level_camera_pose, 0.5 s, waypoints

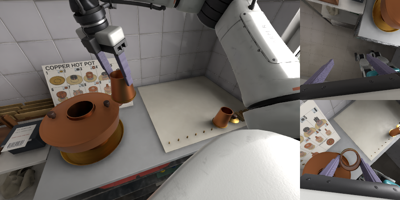R -108 206 367, 15 97 22, 85 -1 -53, 75. L -390 239 -68, 0 100 0, 77 0 64, 128. Base. Head -40 40. Camera 1367, 0 64 77, 100 0 0
R473551342515597522585499447075 L402560233500600500577500564128 B500500500 E500500

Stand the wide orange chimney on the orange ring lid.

R440544332514597522585500447065
